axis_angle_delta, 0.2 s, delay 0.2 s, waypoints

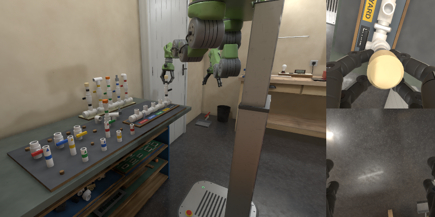R 261 -543 164, 0 0 -100, 99 -16 0, 126, tips 18 -74 147, 18 74 147, -18 74 147, -18 -74 147. L 516 -225 205, 0 17 -99, 97 24 4, 15, tips 19 16 147, 18 -15 145, -18 -7 143, -18 6 143. Base. Camera -163 874 417, 52 -79 -31, -84 -54 -2

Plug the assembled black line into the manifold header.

right position: 0.0 0.0 0.0; middle: 0.0 0.0 0.0
left position: 0.0 0.0 -0.8; gripper: 0.1; thumb: 0.0 -1.0 -0.4; index: 0.0 1.3 -0.5; middle: 0.0 0.4 -0.2; ring: 0.0 -0.3 -0.1
base: 0.0 0.0 0.0
